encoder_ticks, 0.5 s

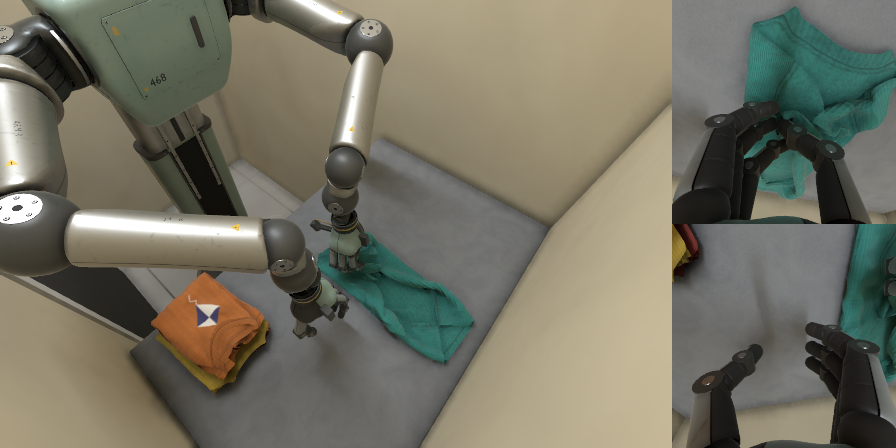R joints 87 26 -105 78 -65 -3 56, 627 -139 89, 13 8 -99, 5 99 8, 49, tips 0 -34 145, 23 33 147, 0 33 146, -23 33 147. L joints 82 12 -105 79 -66 -14 76, 580 29 47, 18 -2 -98, -17 98 -5, 0, tips 0 1 143, 23 -15 144, 0 -14 148, -23 8 143. Torso joints 790. Base. Camera 805 -292 785, -37 43 -82, 77 64 -2
3035,2342,856,2936,1306,2011,2684,49,0,-34,145,23,33,147,0,33,146,-23,33,147,2976,2189,850,2950,1296,1883,2914,0,0,1,143,23,-15,144,0,-14,148,-23,8,143,790,0,0,2048

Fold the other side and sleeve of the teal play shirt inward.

3035,2342,856,2936,1306,2011,2684,50,0,-35,145,23,33,147,0,33,146,-23,33,147,2976,2186,849,2949,1296,1886,2904,0,0,-9,137,23,-15,144,0,-3,143,-23,7,142,790,0,0,2048
